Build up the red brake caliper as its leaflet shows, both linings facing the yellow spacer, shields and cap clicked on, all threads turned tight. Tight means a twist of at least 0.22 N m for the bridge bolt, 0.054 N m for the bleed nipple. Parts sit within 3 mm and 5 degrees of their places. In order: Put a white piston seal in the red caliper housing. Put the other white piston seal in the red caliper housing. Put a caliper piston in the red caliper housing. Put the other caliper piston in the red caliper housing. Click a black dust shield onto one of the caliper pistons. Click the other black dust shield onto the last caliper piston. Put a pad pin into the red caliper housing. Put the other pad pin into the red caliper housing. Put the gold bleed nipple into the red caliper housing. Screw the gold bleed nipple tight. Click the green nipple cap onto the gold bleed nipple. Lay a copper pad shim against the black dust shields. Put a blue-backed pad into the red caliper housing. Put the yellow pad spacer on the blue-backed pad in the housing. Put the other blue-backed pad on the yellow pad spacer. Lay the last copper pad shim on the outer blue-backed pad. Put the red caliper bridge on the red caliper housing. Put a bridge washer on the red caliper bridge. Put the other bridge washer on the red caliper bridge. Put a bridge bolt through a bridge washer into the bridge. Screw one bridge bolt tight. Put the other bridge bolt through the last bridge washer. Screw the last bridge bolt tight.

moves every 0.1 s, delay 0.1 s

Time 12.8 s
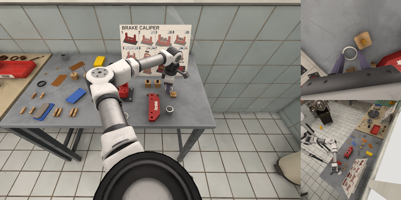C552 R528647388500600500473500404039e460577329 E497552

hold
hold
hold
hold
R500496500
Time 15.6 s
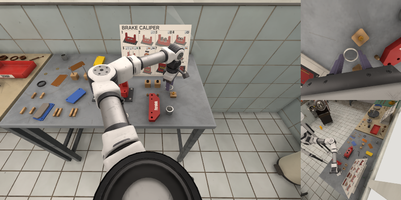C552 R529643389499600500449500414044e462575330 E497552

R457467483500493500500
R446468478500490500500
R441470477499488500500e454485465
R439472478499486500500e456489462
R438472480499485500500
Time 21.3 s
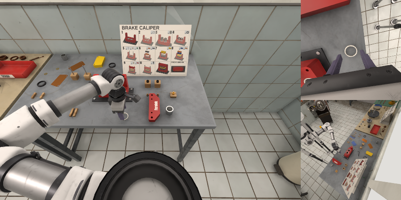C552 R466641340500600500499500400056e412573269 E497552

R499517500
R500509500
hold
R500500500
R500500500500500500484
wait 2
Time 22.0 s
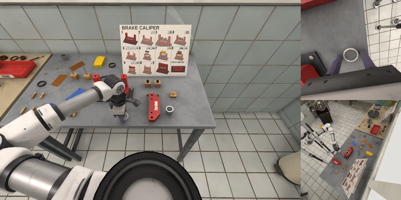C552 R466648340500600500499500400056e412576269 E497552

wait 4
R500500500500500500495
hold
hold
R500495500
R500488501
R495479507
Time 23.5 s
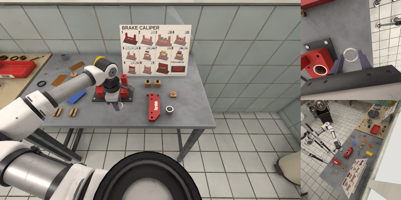C552 R459633350500600500499500400044e413568273 E497552

R464485549
R465497548
R472509537
R482515524
R491512511
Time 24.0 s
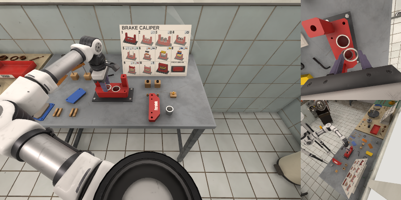C552 R443626371501600499499499400044e418566286 E497552

hold
hold
hold
R501504500500500495500
R502507500500500491500
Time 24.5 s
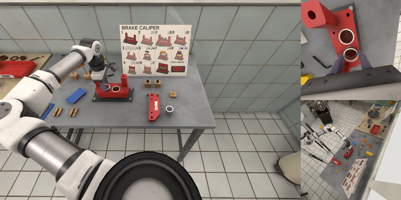C552 R440630375500600500499500400044e419568288 E497552

R501508500501500492500
R501506501501500495500
hold
R500502500
R498501500500500501500
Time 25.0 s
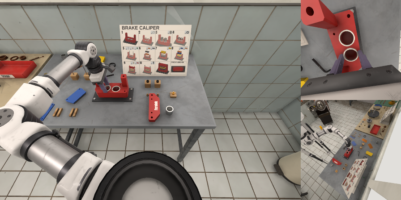C552 R441632375511599501499501400044e418573286 E497552

R497501499500500503500
R498501500500500505500
R499501500500500507500
R500501500500500506500
R500501500500500505510
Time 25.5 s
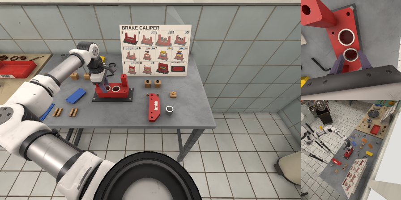C552 R440633375504600501499501400044e418571287 E497552

R500501500500500502508
R500501500500500501500
hold
hold
hold
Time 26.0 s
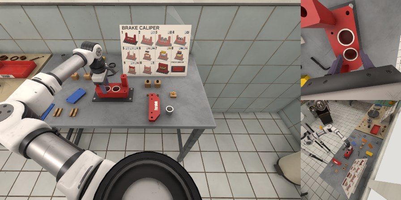C552 R440633375500600501499501400052e419570288 E497552

hold
hold
R504491511
R508482524500500500497
R514477541
R517479552
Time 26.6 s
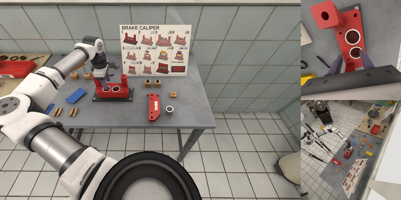C552 R442628381500600500499500400052e421568292 E497552

R518481554
R515485547
R509491528
hold
R500500501
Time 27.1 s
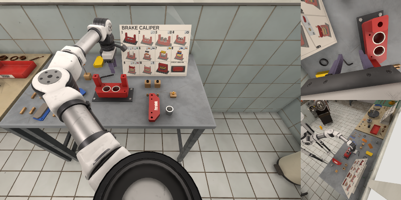C552 R449621402500600500499500400049e437565313 E497552

R499500500
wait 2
B500501500
B502504500
B504508500
B507512500
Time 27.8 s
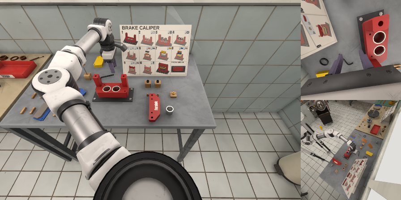C552 R449621402500600500499500400049e437565313 E497552

B509516500
B511521500
B513525501
B515528501
B516531501
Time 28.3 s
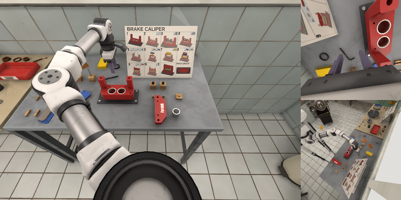C552 R449621402500600500499500400049e437565313 E497552

B518534500
B520538500
B521540500
B522542500
B523544501
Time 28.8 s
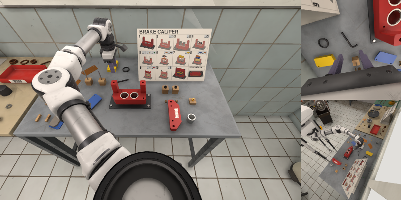C552 R449621402500600500499500400049e437565313 E497552

B524546501
B524546501
B525547500
B525547500
B525547500
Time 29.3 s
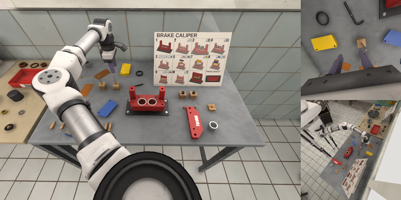C552 R449621402500600500499500400049e437565313 E497552

B524547501
B524546501
B523544501
B522542501
B521541500
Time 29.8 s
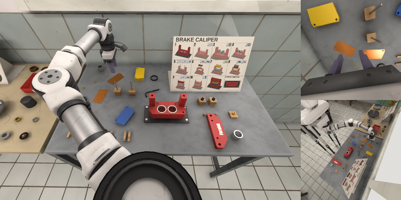C552 R449621402500600500499500400049e438565313 E497552

B520538500
B519535500
B517532501
B515529500
B513526500
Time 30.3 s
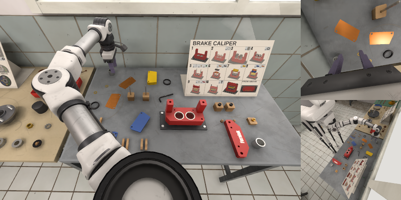C552 R449621402500600500499500400049e437565313 E497552

B512522500
B510518501
B507513501
B504509500
hold
